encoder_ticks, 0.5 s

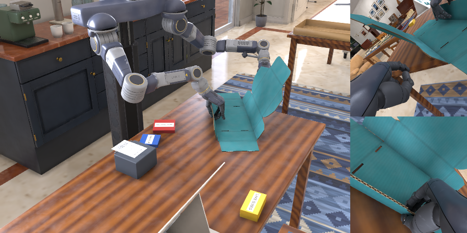R joints 9 67 -95 87 44 -59 45, 444 109 787, -5 -4 -100, 73 68 -6, 0, tips 15 37 123, 20 50 125, 3 52 124, -12 51 122, -27 87 110. L joints 84 57 -64 53 104 -85 -90, 442 493 804, 21 -23 -95, -64 70 -31, 0, tips 33 -78 94, 29 -110 121, 5 -40 64, -10 -37 59, -22 -37 55. Torso joints 516. Base. Camera 1414 -1046 1596, -64 60 -48, 69 72 -3
2146,2806,970,3043,2543,1377,2564,0,15,37,123,20,50,125,3,52,124,-12,51,122,-27,87,110,3000,2692,1321,2648,3228,1080,1028,0,33,-78,94,29,-110,121,5,-40,64,-10,-37,59,-22,-37,55,516,0,0,2048

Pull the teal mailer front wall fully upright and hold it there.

2058,2807,1007,3011,2542,1220,2754,0,18,62,112,19,35,117,4,46,121,-11,44,118,-27,89,110,3000,2692,1321,2648,3228,1080,1028,0,33,-78,95,29,-110,121,5,-40,65,-10,-37,60,-21,-37,55,515,0,0,2048
